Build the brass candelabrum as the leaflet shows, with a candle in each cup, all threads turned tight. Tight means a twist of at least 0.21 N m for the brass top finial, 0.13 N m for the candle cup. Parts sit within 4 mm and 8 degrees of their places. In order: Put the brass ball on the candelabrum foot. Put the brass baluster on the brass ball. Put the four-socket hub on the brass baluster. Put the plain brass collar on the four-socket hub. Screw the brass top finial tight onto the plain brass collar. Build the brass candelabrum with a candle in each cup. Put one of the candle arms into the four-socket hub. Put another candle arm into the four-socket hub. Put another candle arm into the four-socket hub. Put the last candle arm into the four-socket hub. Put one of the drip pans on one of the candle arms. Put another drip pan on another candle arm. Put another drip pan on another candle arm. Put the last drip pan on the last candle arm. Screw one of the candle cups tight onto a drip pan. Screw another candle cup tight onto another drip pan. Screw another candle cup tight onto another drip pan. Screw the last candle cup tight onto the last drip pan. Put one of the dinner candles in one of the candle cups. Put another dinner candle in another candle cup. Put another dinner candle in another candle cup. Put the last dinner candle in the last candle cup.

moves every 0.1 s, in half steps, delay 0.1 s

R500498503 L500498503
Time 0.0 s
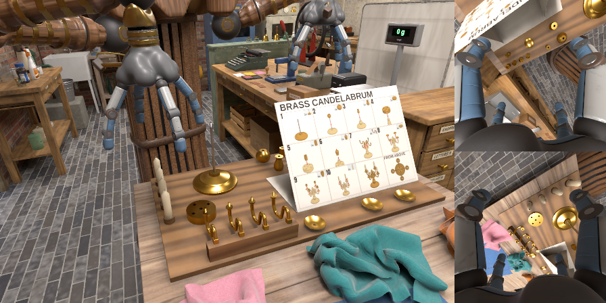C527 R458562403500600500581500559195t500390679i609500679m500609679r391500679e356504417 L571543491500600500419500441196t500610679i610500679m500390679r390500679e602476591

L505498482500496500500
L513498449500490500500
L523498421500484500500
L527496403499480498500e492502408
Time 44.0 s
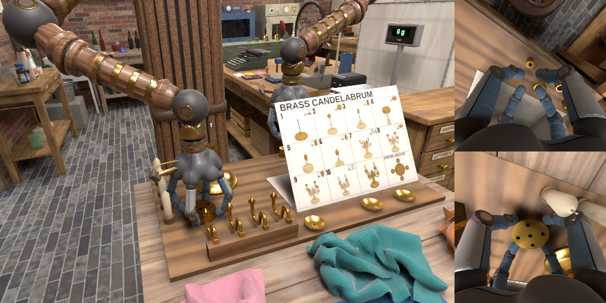C527 R478622407500600500517500599076t500453679i547500679m500549679r451500679e387505432 L549604486500600500485500599038t500529679i529500679m500472679r471500679e623491547

Rt500521492i469500487m500468487r532500487
hold
hold
R497468502r531501487
R498438504
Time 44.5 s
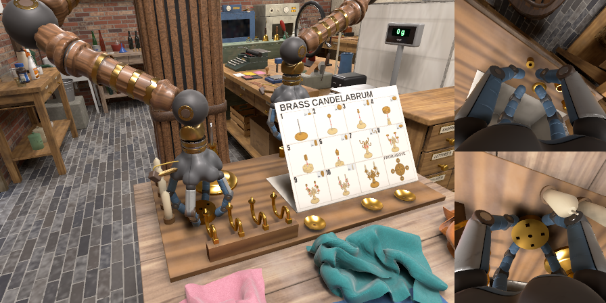C527 R477622407500600500517500599073t500454678i546500678m500547678r453500678e387505432 L549604486500600500485500599038t500529679i529500679m500472679r471500679e623491547

R499416506500502500500
R501406512e486452483
R503400515e490448482
R504398517500502500500e490448485
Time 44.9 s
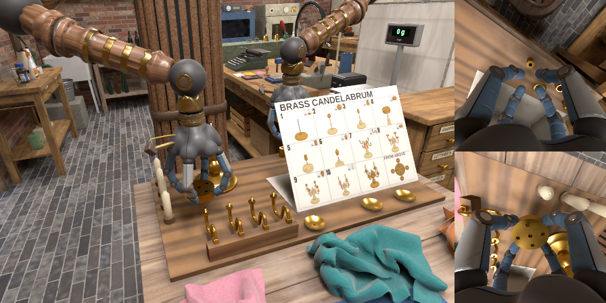C527 R478603409500600499517501598073t500454678i546500678m500547678r453500678e383497430 L549604486500600500485500599038t500529679i529500679m500472679r471500679e624491547

R504398519e491450487
R506400525503502500500e494450487
R509408538
R515416553
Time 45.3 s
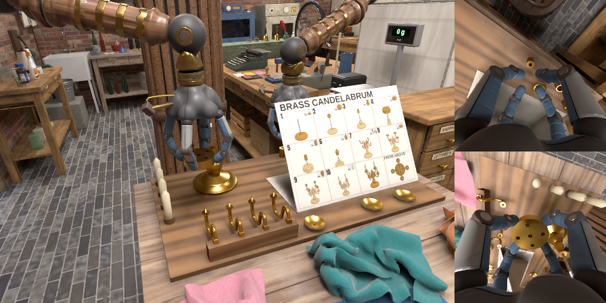C527 R479582413500600499519501598073t500454678i546500678m500547678r454500678e379485427 L549604486500600500485500599038t500529679i529500679m500472679r471500679e624491547

R519432569500502500500
R523446582e523480491
R524460590501502502500e530490491
R524470593e534502493
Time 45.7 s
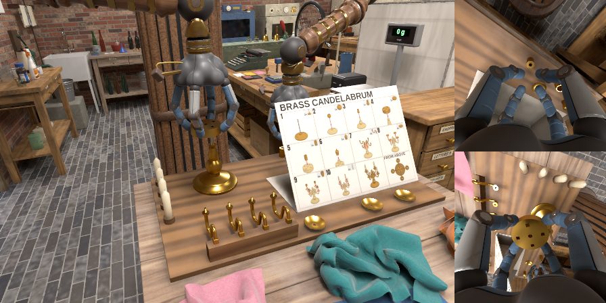C527 R484568429500600499520501598073t500454678i546500678m500547678r453500678e380479425 L549604486500600500485500599038t500529679i529500679m500472679r471500679e624491547

R525480592502502499500e540504494
R524484586
R517490566
R508494543
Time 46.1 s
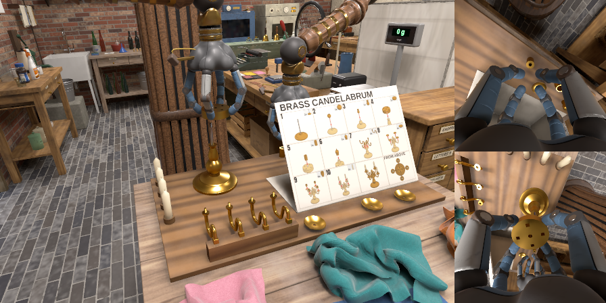C527 R490565448500600499521501598073t500454678i546500678m500547678r454500678e388479424 L550604486500600500485500599038t500529679i529500679m500472679r471500679e624491547

R502496520
hold
hold
hold
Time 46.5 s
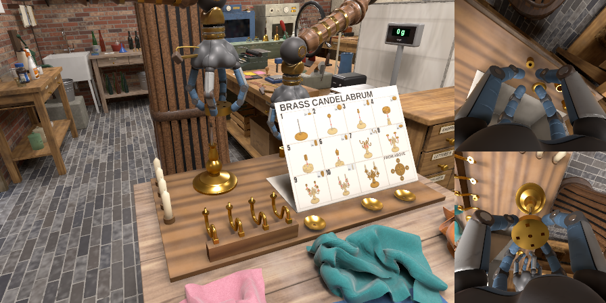C527 R491564452500600499521500598073t500454678i546500678m500547678r454500678e391480424 L550604486500600500485500599038t500529679i529500679m500472679r471500679e623491547

hold
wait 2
R478508489
R461518479
R466522482
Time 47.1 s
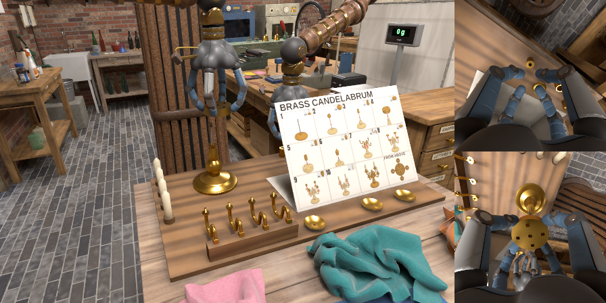C527 R489565450500600500521500598073t500454678i546500678m500547678r453500678e389481424 L550604486500600500485500599038t500529679i529500679m500472679r471500679e623491547

R480522492
R492516499
R498508501i470501488m499469488
R501504502
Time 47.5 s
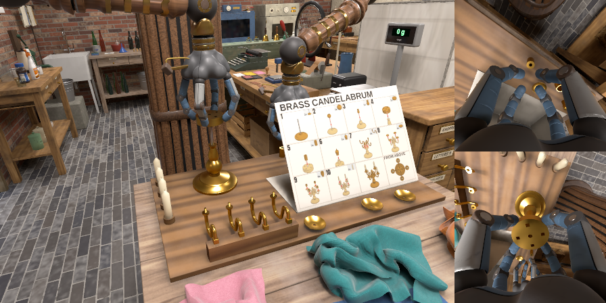C527 R484570448500600500521500598073t500454678i546500678m500547678r454500678e384483425 L549604486500600500485500599038t500529679i529500679m500472679r471500679e623491547

R500506503
hold
hold
hold
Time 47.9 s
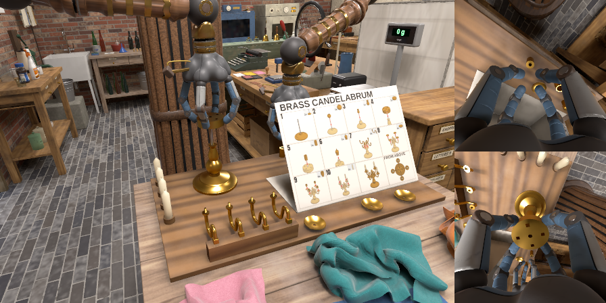C527 R485572448500600500521500598073t500454678i546500678m500547678r453500678e384484425 L550604486500600500485500599038t500529679i529500679m500472679r471500679e623491547

R497524502e506508501 L485522510t500498500i498500500m500501500r502500500
R497552502 L477546519t500496498i495500498m500505498r505500498
R498562501 L478554518t500498500i498500500m500501500r502500500
R498558501 L486550512
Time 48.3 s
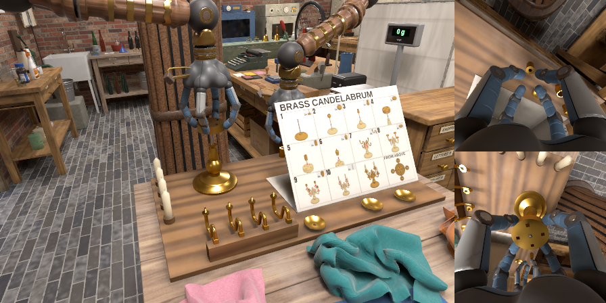C527 R485578448500600500521500598073t500454678i546500678m500547678r453500678e385486426 L547609488500600500485500599035t500527679i527500679m500473679r473500678e622496546

R497544502 L492542506t500501501m500499501
R497526502 L495532503
L497516502e495504489
Le498498490
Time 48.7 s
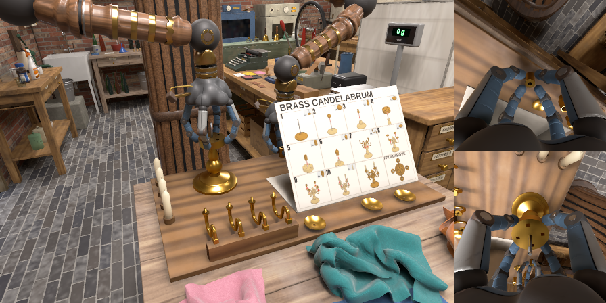C527 R485588448500600500521500598073t500454678i546500678m500547678r453500678e386492427 L545619489500600500485500599034t500526679i527500679m500473679r473500679e619503547

hold
hold
Lt500497500i497500500m500503500r502500500
Lt500495500i495500500m500505500r505500500
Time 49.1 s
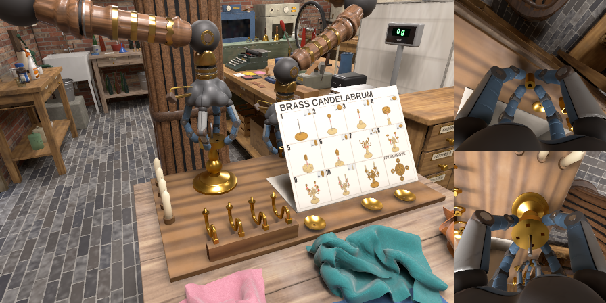C527 R485588448500600500521500598073t500454678i546500678m500547678r453500678e386492428 L545620490500600500485500599034t500527679i527500679m500473679r473500679e619502546

Lt500495500i495500500m500506500
Rt500520492i470500488m499469487r531502488 Lt500495500i494500500m500506500r505500500
Lt500495500i494500500m500506500r505500500
Lt500495500i494500500m500506500r505500500
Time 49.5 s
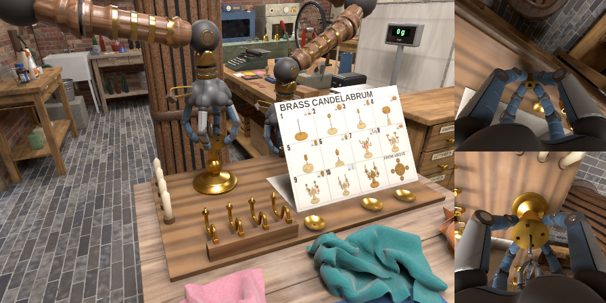C527 R485588448500600500521500598073t500454678i546500678m500547678r453500678e386492428 L545620490500600500485500599022t500520679i521500679m500479679r478500679e619502546

Lt500495500i494500500m500506500r505500500
Lt500500499i499500499m500501499r506500500
Lt500494497i491500495m500509495r508500496
Lt500489493i484500490m500517490r515500491
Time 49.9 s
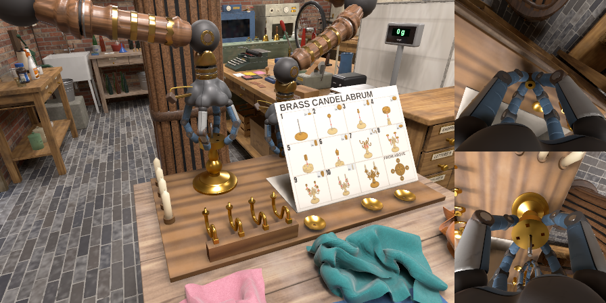C527 R485588448500600500521500598073t500454678i546500678m500547678r453500678e386492428 L545619490500600500485500599018t500519680i519500680m500481680r482500680e619502546

Lt500486492i480500488m500520488r517500488
Lt500489494i484500491m500516491r514500491
Lt500490495r513500492
R497500502
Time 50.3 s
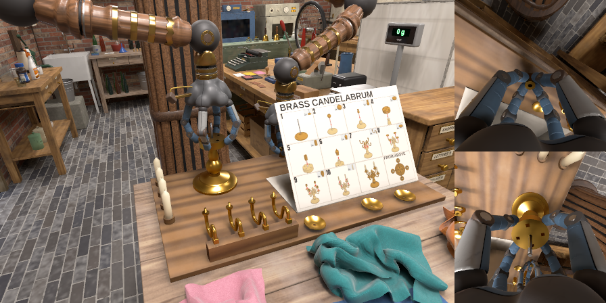C527 R485588448500600500521500598073t500454678i546500678m500547678r453500678e386492428 L545620490500600500485500599015t500517679i517500679m500483679r483500678e619502546

hold
Rt500515494i477500491m499476491r524502491
Rt500505499i492500498m500492498r508501498
R498500501t500499500i501500500m500501500r499500500
Rt500499500i501500500m500501500r499500500
Rt500498500i502500500m500501500r499500500
Rt500498500i502500500m500502500r498500500
Rt500495500i505500500m500504500r495500500
Rt500495500i505500500m500505500
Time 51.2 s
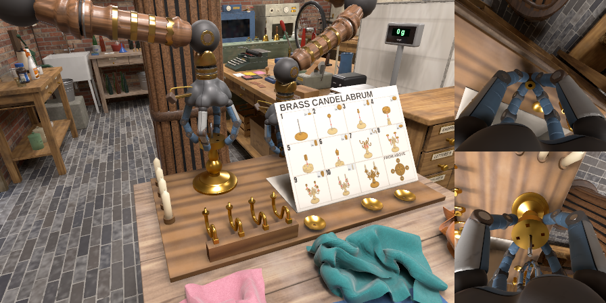C527 R485589448500600500521500598078t500451678i549500679m500549679r451500679e386493428 L545620490500600500485500599015t500517679i517500679m500483679r483500678e619502546

Rm500503500
hold
hold
Li485501492m502516491
L498492501
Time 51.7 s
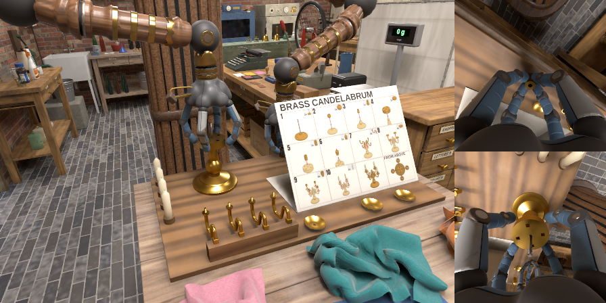C527 R485589448500600500521500598087t500446678i553500679m500553679r446500679e386493428 L545620490500600500485500599015t500517679i517500679m500483679r483500678e619502546

L494468499
R497492502 L488440494
R497462502 L468428479
R497430500 L446428462t500488493i483501490m501517490r515499491
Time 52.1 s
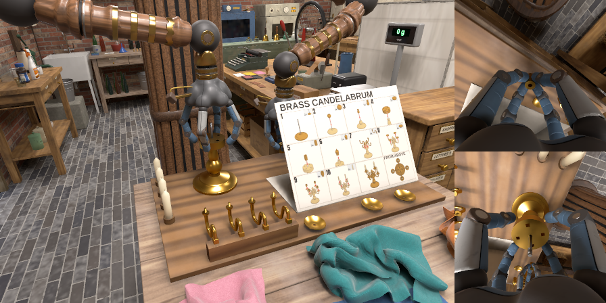C527 R485588448500600500521500598087t500446678i554500679m500553679r446500679e386492428 L545613489500600500485500599015t500517679i518500679m500483679r483500678e621499546

R497408500e498446487 L432432452t500487493i481500489m501519489r517499490e475492420
R498402494500504500500e500442486 L427436448t500485492i479500488m501521488r519500489e468494413
R505436469500526500500e500470493 L425438445e464498413
R514480439500552500500e503504500 L425438445e459498414
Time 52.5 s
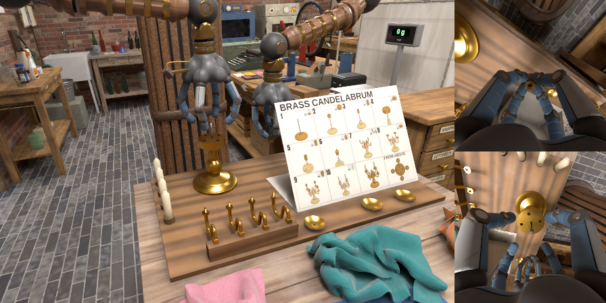C527 R485570447501600499522501597087t500446678i554500679m500553679r446500679e384482425 L532598479500600500485500599015t500517679i517500679m500483679r483500678e616497531

R519518419499568498500e508528504 L426438447t500486492m501521487e456492416
R522540409499574498500e513542508 L426440447
R521550407498576497500e519546509 L426440447
R522552406496578498500e523544508 L426438447
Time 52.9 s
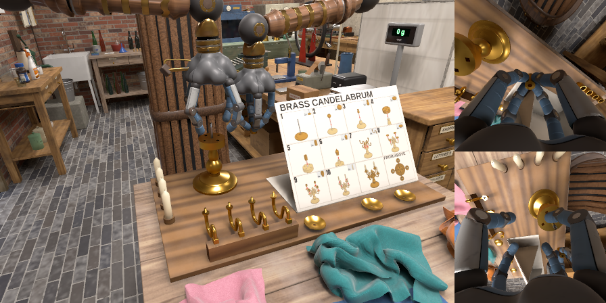C527 R489571430500600499564501577087t500446678i554500679m500553679r446500679e386486426 L516585467500600500485500599015t500517679i517500679m500483679r483500678e607496513

R523550408495578496500e531548510 L427438448
R523550408497578495500e536544509 L429438447
R523550408497578495500 L430440449
R523550408495576496500 L433444454
